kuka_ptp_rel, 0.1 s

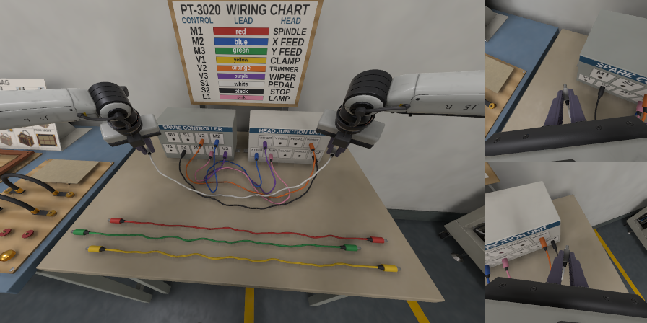R joints 117 41 -119 103 -103 76 -86, 567 -269 147, 43 -26 -87, -52 -86 0, 14. L joints 111 54 -118 100 -110 71 -99, 579 366 115, 43 26 -87, 52 -86 0, 14. Torso joints 353. Base. Head 3 44. Camera 152 4 486, 72 4 -69, 5 -100 0

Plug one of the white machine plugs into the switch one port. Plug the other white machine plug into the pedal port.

R: PTP_REL {A1 -0.55, A2 -0.60, A3 0.60, A4 0.05, A5 -0.38, A6 -1.67, A7 -2.80}
R: GRIP(0.4)
L: PTP_REL {A1 0.00, A2 -0.48, A3 0.67, A4 0.64, A5 0.55, A6 -1.10, A7 -3.19}
L: GRIP(0.0)
